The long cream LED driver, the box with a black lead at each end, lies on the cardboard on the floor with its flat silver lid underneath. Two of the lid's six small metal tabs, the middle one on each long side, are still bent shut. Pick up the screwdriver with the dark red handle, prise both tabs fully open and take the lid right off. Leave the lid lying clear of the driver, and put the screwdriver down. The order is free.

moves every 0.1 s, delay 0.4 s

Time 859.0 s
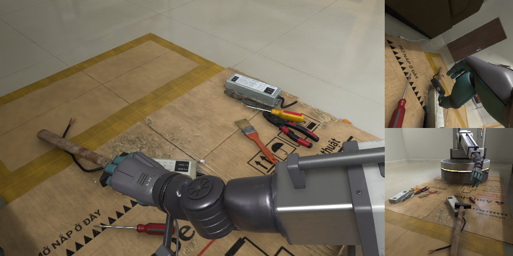C543 R466620341479585548415459535056t515512622i521583623m504583623r488583620l472584606e524577305

R506504498487513503500
R505504499488513502500
R505504500488514502500
R503504500489515501500
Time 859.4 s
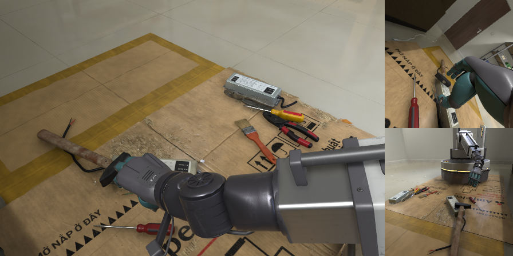C543 R469622339482592534425464556056t515512622i521583623m504583623r488583620l472584606e524575305

R502505500489515501500
R501506500489515500500
R501506501490515500500
R500508501491516499500
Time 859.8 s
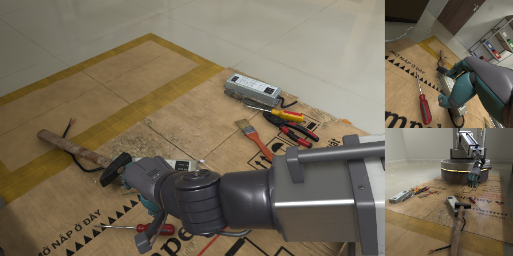C543 R471624338484596521440474575056t515512622i521583623m504583623r488583620l472584606e521573305

R500509501492516499500
R500507501495511499500
R500503501498505499500
R500500500
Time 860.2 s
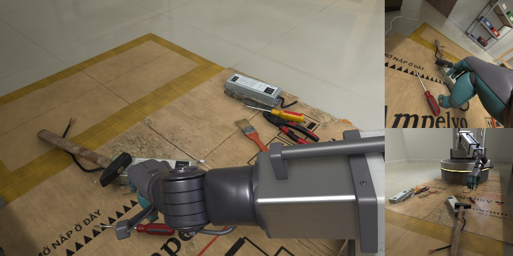C543 R471627338487599510458486590056t515512622i521583623m504583623r488583620l472584606e516572305

hold
R500500500
R499505501498505499500
R499510501495512498500
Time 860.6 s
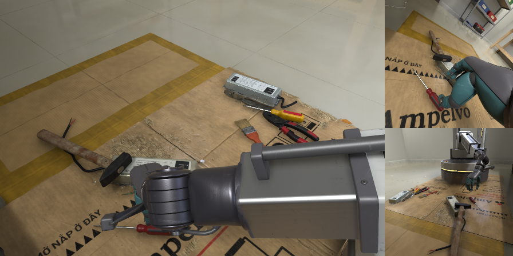C543 R471628338489599507468490594056t515512622i521583623m504583623r488583620l472584606e512573305

R499514501494517498500
R500515500495518498500
R500517500497518497500
R500518500498517497500
R499515501498514497500
